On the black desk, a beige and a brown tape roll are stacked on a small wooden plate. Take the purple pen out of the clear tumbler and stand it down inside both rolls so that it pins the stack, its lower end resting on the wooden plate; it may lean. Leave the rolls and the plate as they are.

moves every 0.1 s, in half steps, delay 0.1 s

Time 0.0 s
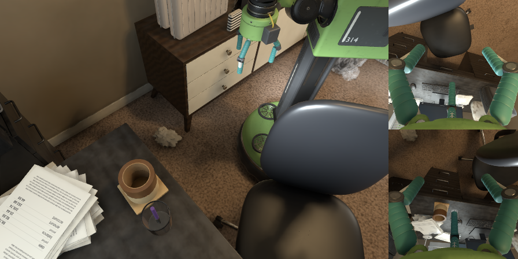C556 R537616382500600500600500491102e524566451 L628600316500600500600500492102e667567370

hold
R500504500 L500504500e500504500
R500518500e500518500 L500518500e500518500
R500536500e500536500 L500536500e500536500
R500554500e498550499 L500554500e504546499
R500564500e496558499 L500566500e513548499
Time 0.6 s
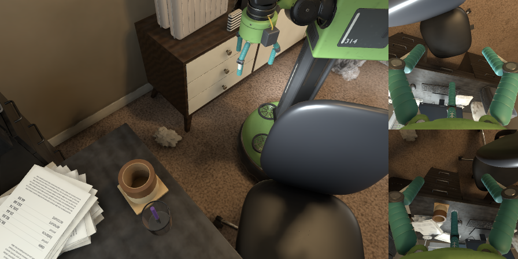C556 R537620383500600500600500491102e524571451 L628604316500600500600500492102e667571370

R500564500e498558499 L500564500e511548499
R500558500e498556499 L500558500e506550500
R500550500e500552500 L500550500e500552500
R500550500e500550500 L500550500e500552500
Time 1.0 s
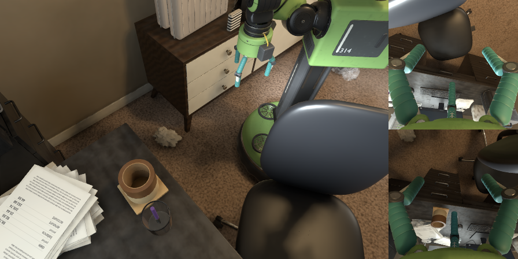C556 R537631382500600500600500491102e523581451 L628614316500600500600500492102e668580369

R500546500e502548501 L500546500e496552501
R500538500e504544499 L500536500e487556503
L500520500e487538501
Le492520500
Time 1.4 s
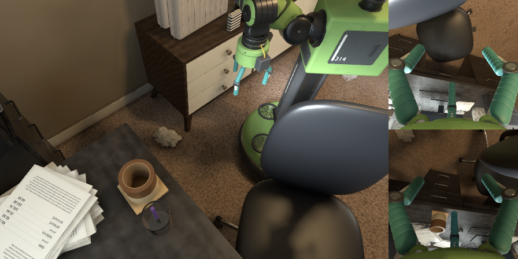C556 R537639382500600500600500491102e524589451 L628622316500600500600500492102e667589370

hold
hold
hold
R497502497500500500460
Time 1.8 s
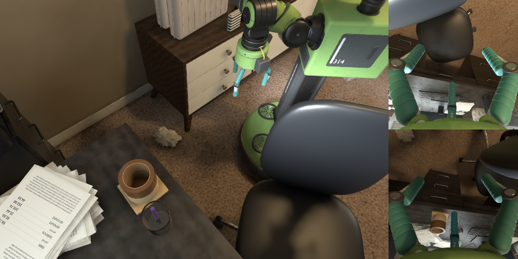C556 R537639383500600500600500491102e524589451 L628622316500600500600500492102e667589370

R488500484495502503460
R476498465488506505460
R457496435477512508466
R437494411468516512500
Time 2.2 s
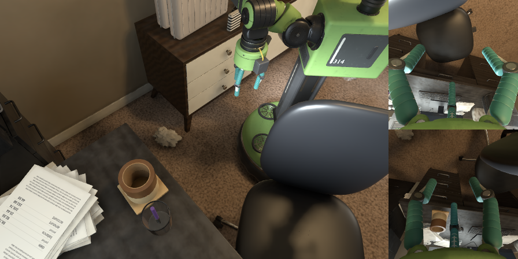C556 R535639379498600496599501489054e523589449 L628622316500600500600500492102e667589370

R423492393463520515500 L500500500
R418490387460520516500
R419490383459522516500
R419490383459522516500e498498462
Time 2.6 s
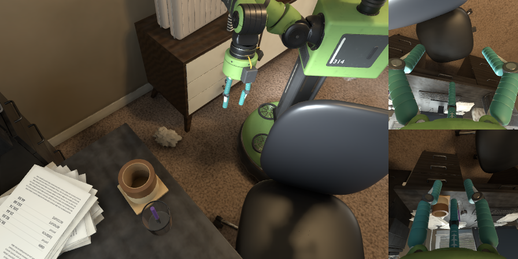C556 R522637361489596476597506477046e522589443 L628622316500600500600500492102e667589370

R417490383457522515500e501498459
R417488385458520518500
R417488385458520518500
R417486385458520518500
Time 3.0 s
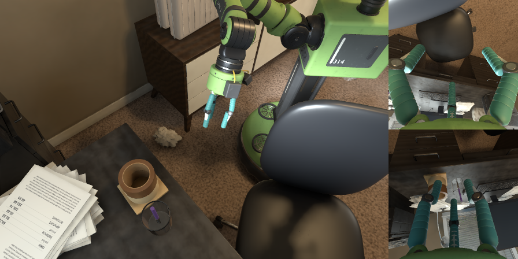C556 R508636341476587457593508463046e522589435 L628622316500600500600500492102e667590370

R417488385456522517500
R419492385456522517500
R418498387456520517500
R418508387459520516500
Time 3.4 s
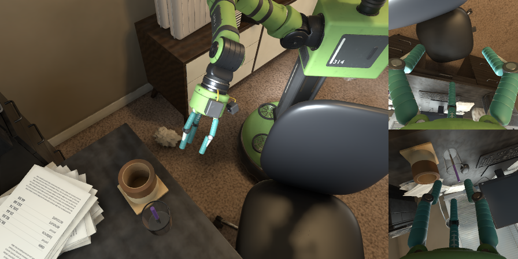C556 R494634322461571441586506450046e523589423 L628622316500600500600500492102e667589370

R422522395460520516500
R431536403465518515500
R451540429475510510500
R469536452
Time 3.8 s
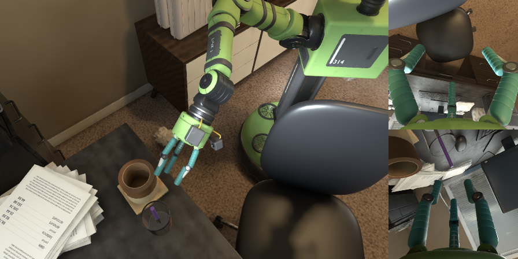C556 R481638304448553433579501439046e526594407 L628622316500600500600500492102e667589370

R485522477
R494510492498500501500
hold
hold
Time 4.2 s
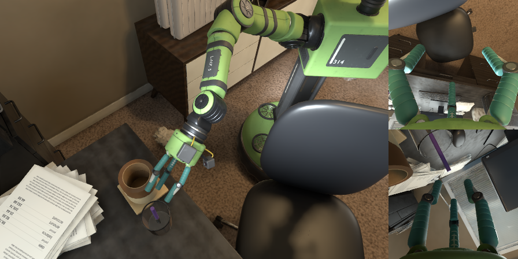C556 R478642300447550432579500439046e526596404 L628622316500600500600500492102e667590370

hold
R493514494
R489528487
R479552476
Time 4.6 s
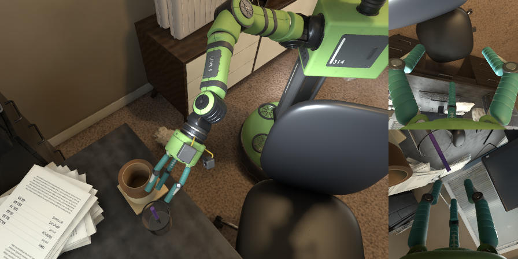C556 R477643299447550432579500439046e526598403 L628622317500600500600500492102e666590370

R475566469
R474570466
R477564469
R483548477
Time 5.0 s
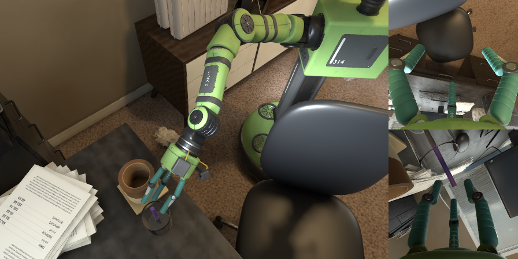C556 R473654294447550432579500439046e528606395 L628622316500600500600500492102e667589370

R490532485
R494516492
hold
hold
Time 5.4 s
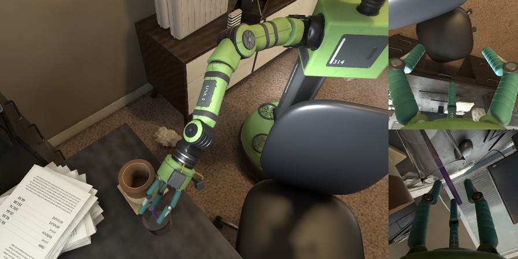C556 R471660292447550432579500439046e528610392 L628622316500600500600500492102e667590370

hold
R500500500500500500460
R500500500500500500460
R500500500500500500460
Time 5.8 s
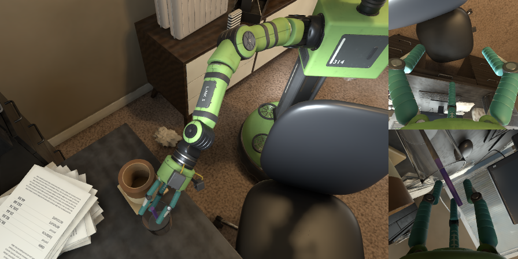C556 R471660292447550432579500439025e528610392 L628622316500600500600500492102e667590370

R500500500500500500475
hold
hold
R500496500
R500484500
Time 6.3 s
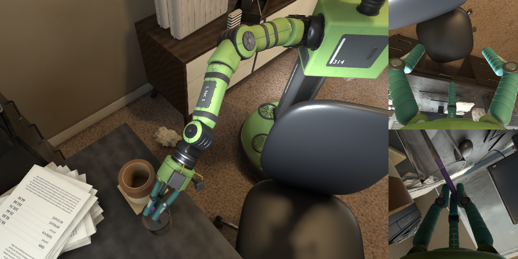C556 R471660292447550432579500439015e528610392 L628622316500600500600500492102e666590370

R500464500
R499434502
R499408502
R499390504500504500500
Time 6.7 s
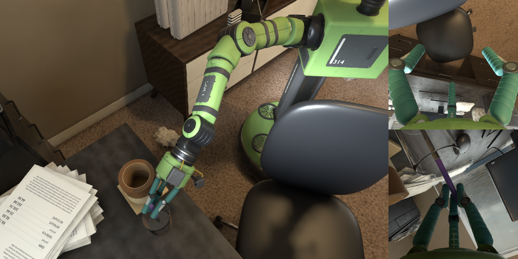C556 R471650292447550431579500439015e528606394 L628622316500600500600500492102e666590370

R496388509500508500500
R484400529500512500500
R469418554500514500500
R452450578500514500500e480462559
